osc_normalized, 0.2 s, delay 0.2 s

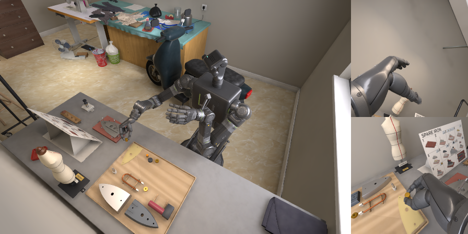R 604 -254 157, 45 55 -70, 77 -63 0, 5, tips 15 33 124, 16 61 125, 7 45 62, -10 43 56, -22 42 51. L 462 1 508, 53 -83 16, -69 -54 -49, 96, tips 15 12 123, 21 -106 124, 4 -106 125, -13 -107 122, -28 -104 102. Base. Camera 889 399 1088, -51 -44 -74, -67 74 3

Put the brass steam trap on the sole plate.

[-0.043, -0.282, 0.100, 0.000, 0.000, 0.000, 1.00, 0.000, 0.000, 0.000, 0.000, 0.000, 0.000, 0.000, 0.000, 0.000, 0.000, 0.000, 0.000, 0.000, 0.000, 0.000, 0.000, 0.000, 0.000, 0.000, 0.000, 0.000, -1.00, 0.000, 0.000, 0.000, 0.000, 0.000, 0.000, 0.000, 0.000, 0.000, 0.000, 0.000, 0.000, 0.000, 0.000, 0.000, 0.000, 0.000, 0.000]
